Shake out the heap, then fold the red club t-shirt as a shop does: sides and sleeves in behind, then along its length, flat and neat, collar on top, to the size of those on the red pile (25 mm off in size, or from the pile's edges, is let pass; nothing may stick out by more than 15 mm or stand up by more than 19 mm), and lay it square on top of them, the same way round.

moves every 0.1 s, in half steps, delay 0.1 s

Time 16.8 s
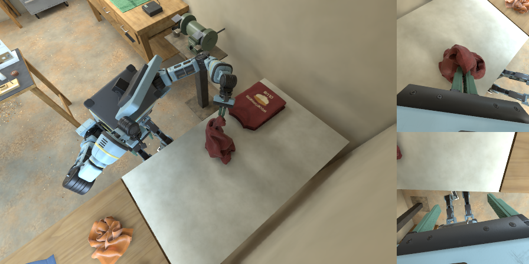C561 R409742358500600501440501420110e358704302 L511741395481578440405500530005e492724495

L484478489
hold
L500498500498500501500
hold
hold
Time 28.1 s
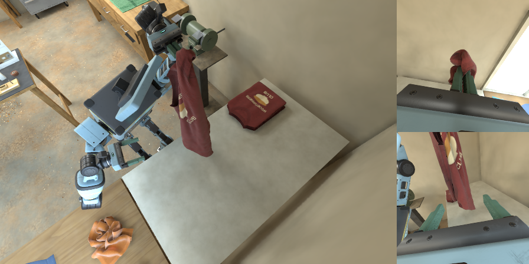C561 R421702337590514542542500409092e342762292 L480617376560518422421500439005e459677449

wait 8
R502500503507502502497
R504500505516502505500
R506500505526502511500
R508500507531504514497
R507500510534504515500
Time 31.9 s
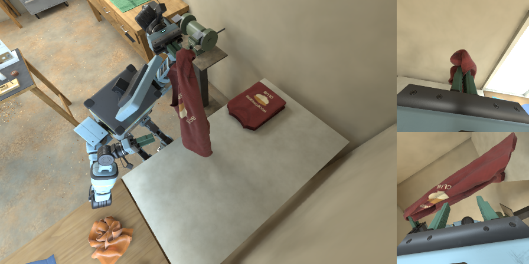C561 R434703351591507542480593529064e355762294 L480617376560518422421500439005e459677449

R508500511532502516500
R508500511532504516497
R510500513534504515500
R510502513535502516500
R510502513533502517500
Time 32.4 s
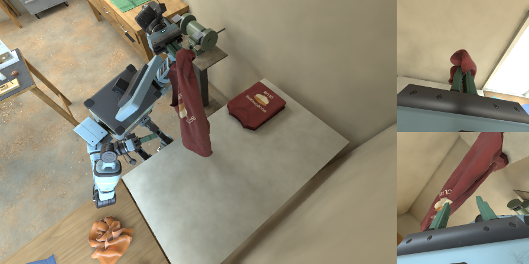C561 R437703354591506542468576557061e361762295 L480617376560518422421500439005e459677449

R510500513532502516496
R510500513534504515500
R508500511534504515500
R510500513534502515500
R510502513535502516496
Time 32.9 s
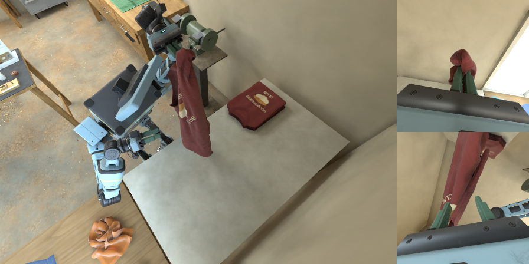C561 R440703358591507542460548578057e366763298 L480617376560518422421500439005e459677449

R510502513533502517500
R510500513532504516500
R510500513534504515500
R510500513531502514500
R508500511527502512500
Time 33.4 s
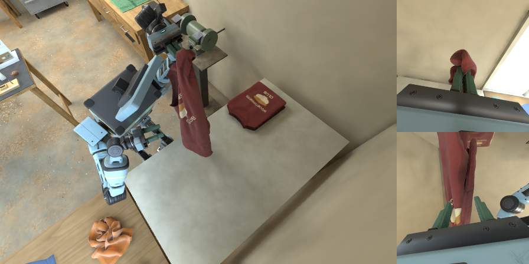C561 R443704361591507542458515589053e372764301 L480617376560518422421500439005e459677449

R506500508519502508497
R502500503509500506500
hold
R500500500
hold
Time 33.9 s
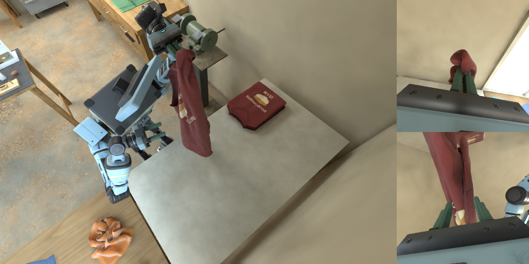C561 R444704363590507542457502590050e374764302 L480617376560518422421500439005e459677449

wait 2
R509498508502502499500
R519498516502504499495
R534496525500506497500
R543496530502508496496
R545496533503508498500
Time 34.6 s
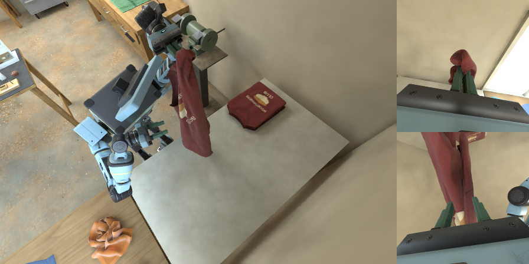C561 R451703368592505538461501592042e381763305 L480617376560518422421500439005e459677449

R543496533503508498500
R535496526503506498500
R524498519502504499500
R513498510
hold
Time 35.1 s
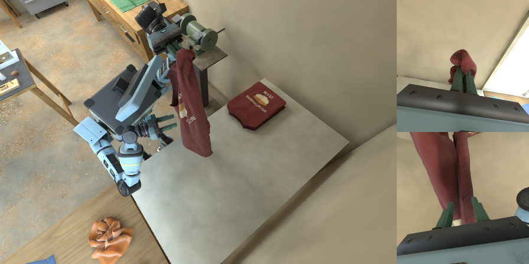C561 R459702374594503534466500594042e390761311 L480617376560518422421500439005e459677449

hold
hold
hold
R502502503500500500497
R503502508500500500494
R507502512
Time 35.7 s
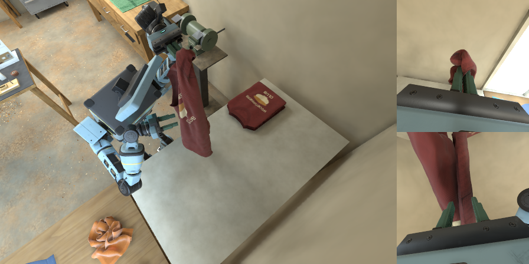C561 R460703375594503534466500594036e390761311 L480617376560518422421500439005e459677449

R511502514
R515502514
R517500510
R518500507
R518500504
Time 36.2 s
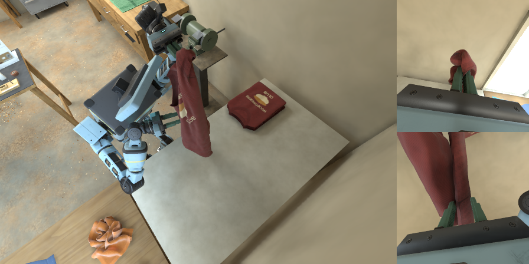C561 R464703378594504534466500594036e393761314 L480617376560518422421500439005e459677449

R515500504
R511500502
hold
hold
hold
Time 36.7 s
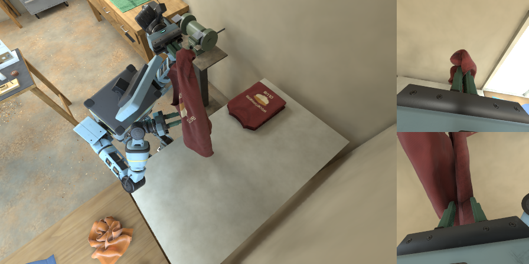C561 R466703378594503534466500594036e394761315 L480617376560518422421500439005e459677449

hold
hold
hold
hold
hold
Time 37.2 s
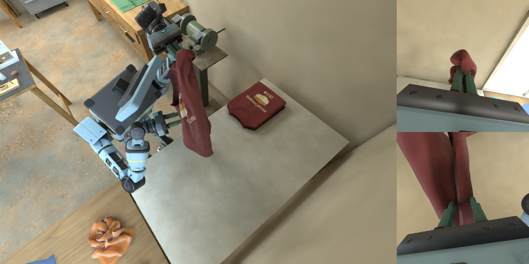C561 R466703378594503534466500594036e394761315 L480617376560518422421500439005e459677449

hold
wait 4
R506500501
R511500504500500500492
R514500505
R514500505
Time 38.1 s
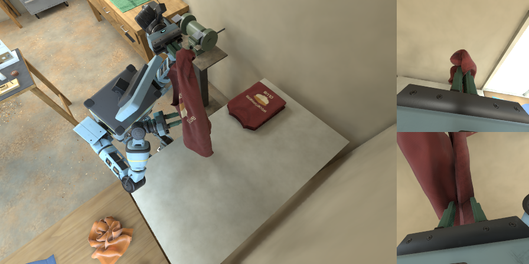C561 R467703379594504534466500594028e395761316 L480617376560518422421500439005e459677449

hold
hold
R500500500500500500490
R500500500500500500490
R500500500500500500497
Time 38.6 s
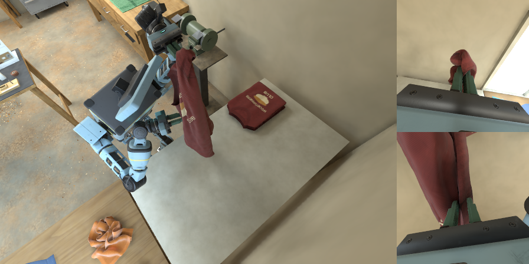C561 R469703379594504534466500594018e395761316 L480617376560518422421500439005e459677449

hold
hold
hold
R500500500500500500493
R500500500500500500493
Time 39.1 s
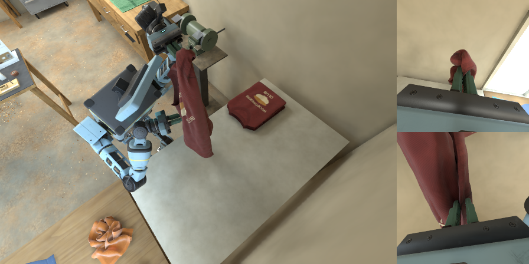C561 R469703379594504534466500594008e395761316 L480617376560518422421500439005e459677449

R500500500500500500495
hold
hold
hold
hold
hold
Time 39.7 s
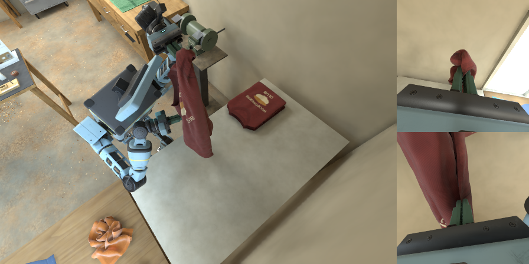C561 R469703379594504534466500594003e395761316 L480617376560518422421500439005e459677449

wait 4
R493492488496502498500 L506500505
R487482472490506497500 L510502510
R480472457483508498500 L515504516
R475464446479510498500 L518504521
R472458443476512498500 L521506522
